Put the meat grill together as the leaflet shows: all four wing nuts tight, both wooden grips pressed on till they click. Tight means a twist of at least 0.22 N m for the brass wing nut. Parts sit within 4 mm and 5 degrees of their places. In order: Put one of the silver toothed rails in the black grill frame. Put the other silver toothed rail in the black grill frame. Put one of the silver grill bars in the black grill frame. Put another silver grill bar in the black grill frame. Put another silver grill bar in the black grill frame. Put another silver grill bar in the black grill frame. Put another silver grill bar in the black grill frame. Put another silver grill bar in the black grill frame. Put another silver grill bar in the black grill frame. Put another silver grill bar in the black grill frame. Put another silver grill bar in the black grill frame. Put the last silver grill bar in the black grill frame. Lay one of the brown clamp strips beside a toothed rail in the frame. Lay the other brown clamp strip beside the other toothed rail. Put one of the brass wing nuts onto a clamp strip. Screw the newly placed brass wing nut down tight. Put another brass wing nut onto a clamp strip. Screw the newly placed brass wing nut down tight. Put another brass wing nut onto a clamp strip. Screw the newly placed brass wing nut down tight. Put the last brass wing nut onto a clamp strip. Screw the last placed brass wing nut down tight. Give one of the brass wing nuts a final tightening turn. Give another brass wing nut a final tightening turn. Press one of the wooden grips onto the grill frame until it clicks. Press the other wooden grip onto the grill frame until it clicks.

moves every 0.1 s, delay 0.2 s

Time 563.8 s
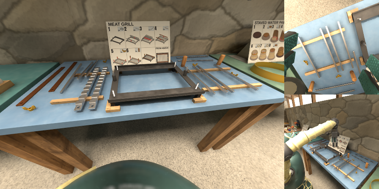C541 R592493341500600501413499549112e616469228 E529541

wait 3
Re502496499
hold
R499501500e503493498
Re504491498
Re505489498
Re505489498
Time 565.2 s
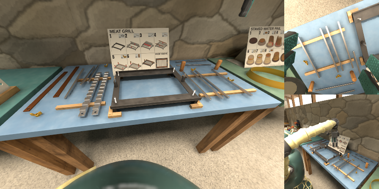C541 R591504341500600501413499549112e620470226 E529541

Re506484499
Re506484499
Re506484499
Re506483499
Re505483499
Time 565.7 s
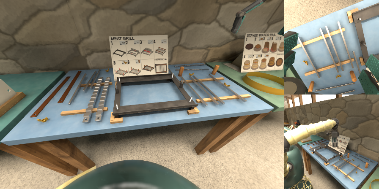C541 R592515341500600500413500549112e623472226 E529541

Re505484499
Re505484500
Re505484500
Re505484500
Re505484501
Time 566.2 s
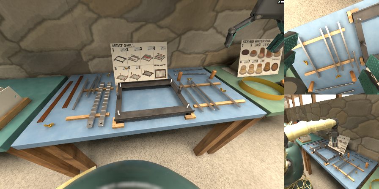C541 R592526341500600501413499549112e626474225 E529541

Re505484501
Re505484501
R499499500e505484501
Re505484502
Re504485502
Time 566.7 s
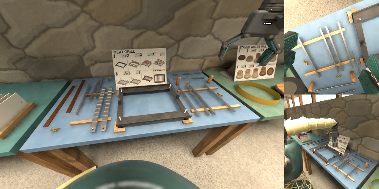C541 R592537341500600500413499549112e629476226 E529541

Re503488501
R500499500e503492501
Re502493501
hold
Re501496500
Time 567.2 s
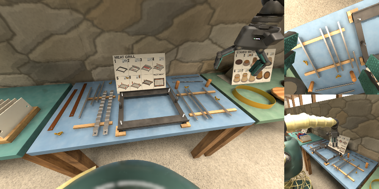C541 R592546341500600500413499549112e630478227 E529541

R499499500
hold
hold
hold
B500500501
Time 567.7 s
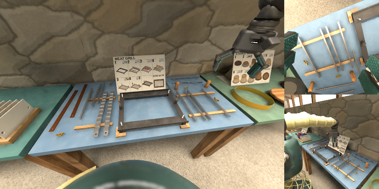C541 R592547341500600500413499549112e631479227 E529541

B500500508
B500500522
B500500538
R498500502 B500500551
B500500560
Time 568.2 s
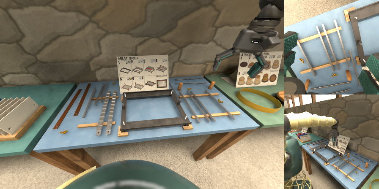C541 R591547341499600501413499549112e631479227 E529541

R498500501 B500500566
B500500568
B500500567
B500500560
R500499499 B500500552
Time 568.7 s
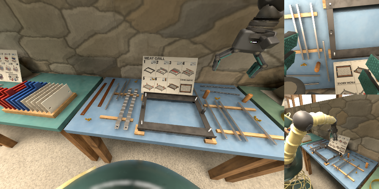C541 R591547341500600500413500549112e630479228 E529541

B500500538
B500500523
R501499498
R502499498
hold
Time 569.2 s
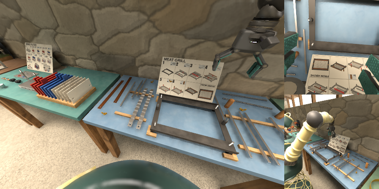C541 R591547341500600500413500549112e630479227 E529541

hold
hold
R499500500
hold
hold
hold
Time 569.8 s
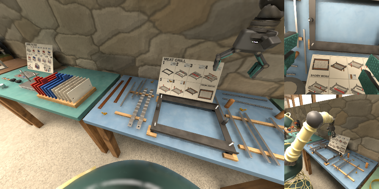C541 R592547341500600500413499549112e631479227 E529541

E488500
E461500
E429500
E407500
E403500
E420500
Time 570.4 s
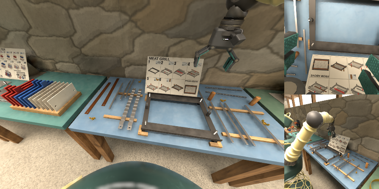C541 R561547360499600500403499526112e627479259 E515541

hold
hold
hold
hold
hold
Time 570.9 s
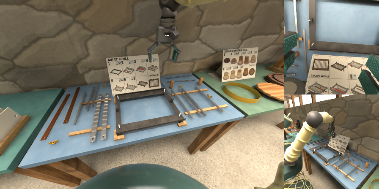C541 R523547372499600500400499499112e613479293 E499541

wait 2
R487500497500499500460
R473500494500498500460
R459499491500497500460e474491509
R450499489500497500460e468491512
R447500489500497500500e464491512
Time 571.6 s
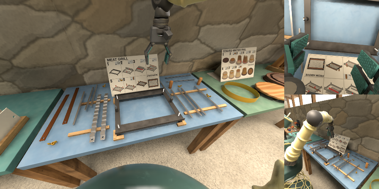C541 R512547370499600500400499496070e606476296 E499541

R447500489500496500500e463492511
R447499488500496500500e463492510
R447499488500496501500e462493510
R447500488500496501500e461495509
R448500489500496501500e461496509
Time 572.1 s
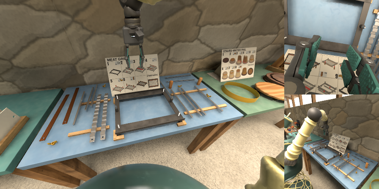C541 R483547363500600500401500489049e585471302 E499541

R447500488500497501500e460497508
R448500489500497501500e459499508
R447501488500496500500e458501507
R449503489500496500500e458502506
R452511489501497501500e461504507
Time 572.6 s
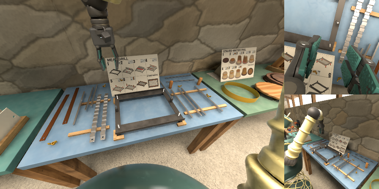C541 R454547357500600500402500482049e561470306 E499541

R458520491501497501500
R470531494
R482538497500499501500
R493542499e491510513
R499543500e495511514
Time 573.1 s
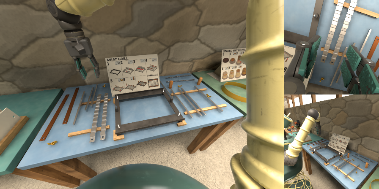C541 R434560353500600500403500477049e543473310 E499541

R501544500e494510512
R500543500e493510512
R499542500e491511512
R500544500e489511512
R501544500e489512511
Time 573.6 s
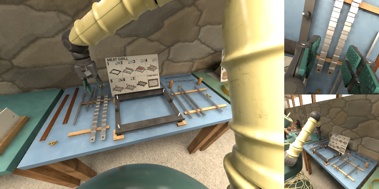C541 R433585353500600500403500477049e538479317 E499541

R500542499e488512511
R500536500
R500527500
R500514500
hold
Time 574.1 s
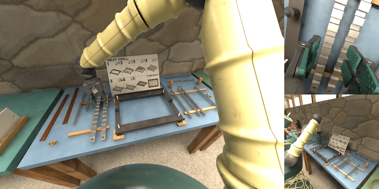C541 R433605353500600500403500477049e533485322 E499541

hold
hold
hold
R503508499500500500494
R506518498
R505524498499500500500e496509508
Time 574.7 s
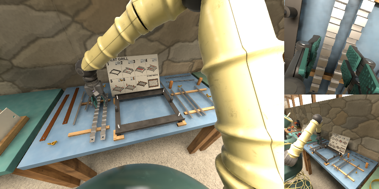C541 R434608353499600500403500477048e531486323 E499541

R503526499e494511509
R501523500e493509506
R500517499e493507504
R500511499e495504503
R501507500e497502502
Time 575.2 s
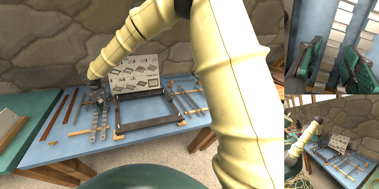C541 R435620352499600499403499477043e528490327 E499541

Re499501501
hold
R500499499500500500460
R500500499500500500460
R500500500500500500460
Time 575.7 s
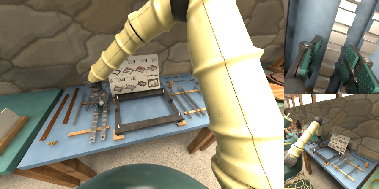C541 R435622352500600500403499477043e528491327 E499541

R500500500500500500470
hold
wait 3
R500488500
R500474501
R503458502501497500500e520486492
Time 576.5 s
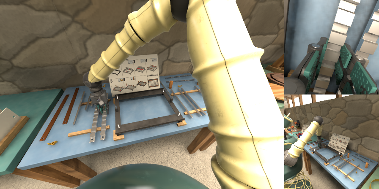C541 R436622352500600499403500478025e528490327 E499541

R509449505501493500500e529487493
R520454512500486500500
R530466518500479500500
R537480522500474500500
R540491524500471500500e550516518
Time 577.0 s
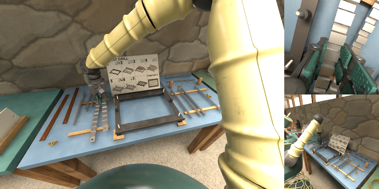C541 R442601356500600500408500461025e546486325 E499541

R541497524500471500500e549521518
R542498524500472500500e547520514
R541497522500472500500e545520510
R541497523500471500500e544520508
R541498524500471500500e541521506
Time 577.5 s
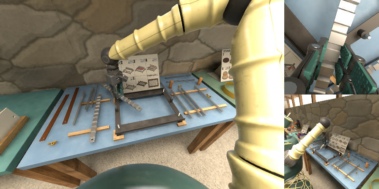C541 R464598368500600500444500417025e573496333 E499541

R541498524500471500500e540521505
R540498523500472500500e539521503
R539497523501473500500e537520501
R534501519501477500500
R526505514500482500500
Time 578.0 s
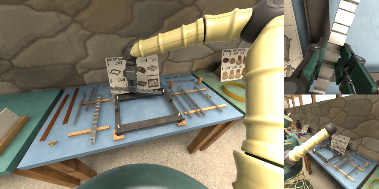C541 R484598380500600499494499400025e591506336 E499541

R514510508500490499500
R505512503
R501507500500499500500
R500500499
hold
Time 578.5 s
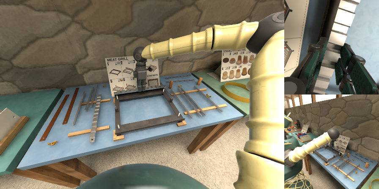C541 R496604387500600500523500403025e601514337 E499541

hold
R499497500
hold
hold
R499497499
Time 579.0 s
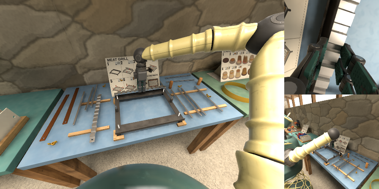C541 R496604387500600500524500403025e601514337 E499541

hold
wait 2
R500498499500501500500
R500500499e501503501
R500500499500501500500
hold
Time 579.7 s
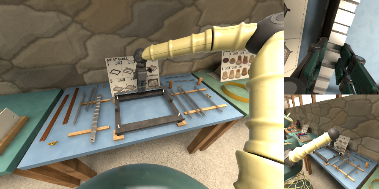C541 R496604387500600500523500403025e601515337 E499541

R500499499
R500502499
R500504500
R500503500
hold
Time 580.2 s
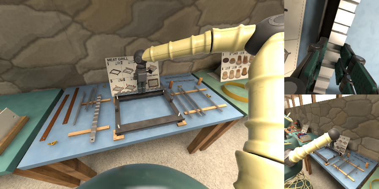C541 R496607387500600500522500402025e601515338 E499541

R500499499
hold
hold
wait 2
R499502500
R499508500
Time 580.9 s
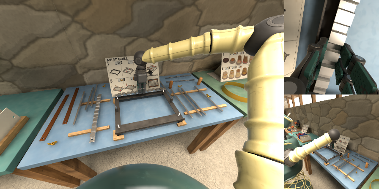C541 R496608387500600500522500402025e601516338 E499541

R499511500
R499509499e499507504
R500505499
R500502500
hold
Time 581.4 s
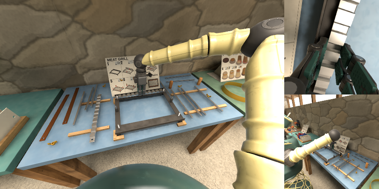C541 R496613387500600500522500402025e601518340 E499541

hold
R499497499
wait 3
R499499500500500500510
R499499500500500500508
R500499499
